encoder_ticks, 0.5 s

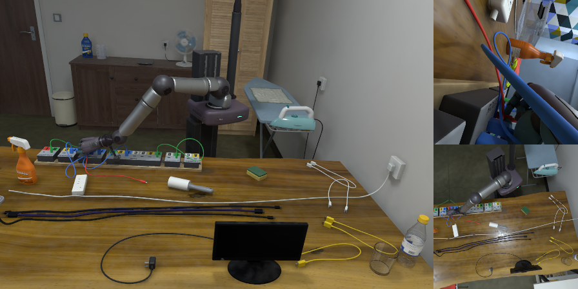R joints 82 82 -21 66 49 -33 -81, -117 -703 823, -85 -27 -45, 29 -96 3, 0, tips 13 37 106, 18 56 109, 7 45 63, -10 43 56, -22 42 51. Torso joints 736. Base. Camera 1536 -928 1647, -76 48 -43, 51 86 7
2983,2976,1812,2803,2609,1676,1123,0,13,37,106,18,56,109,7,45,63,-10,43,56,-22,42,51,736,0,0,2048

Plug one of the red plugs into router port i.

2983,2984,1814,2805,2609,1674,1125,0,21,59,91,23,34,92,7,44,64,-10,43,56,-21,42,52,735,0,0,2048
